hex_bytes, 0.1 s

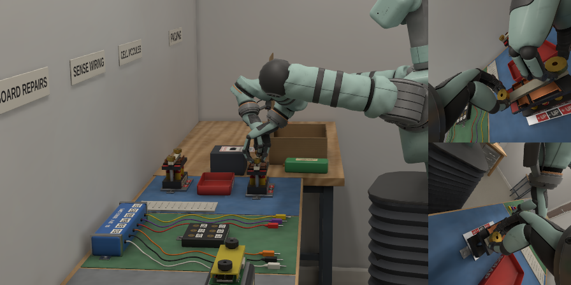R 125 478 2101, 0 100 0, 24 0 -97, 18, tips 13 24 105, 20 55 105, 6 54 105. L 115 476 1997, -2 100 -3, 99 3 14, 18, tips 13 -25 104, 20 -56 105, 5 -55 105. Base. Camera 588, 0 21 98, 100 2 0

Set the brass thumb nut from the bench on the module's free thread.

804804819800800800F828008008008008008008008008008007FE814800800800F4B800800800800800800800800800800800800
